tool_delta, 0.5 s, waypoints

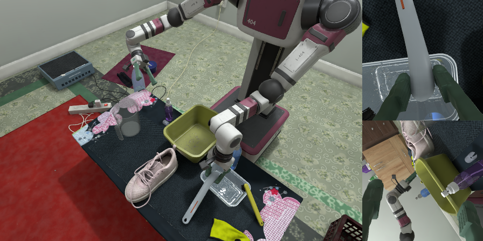R -163 657 824, 36 38 -85, 51 69 52, 100. L 125 767 383, -14 98 -17, -77 -1 64, 29. Camera 864, 0 76 65, 100 0 0

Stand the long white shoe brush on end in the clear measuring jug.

R491486511496498479460 L505500476500500500471
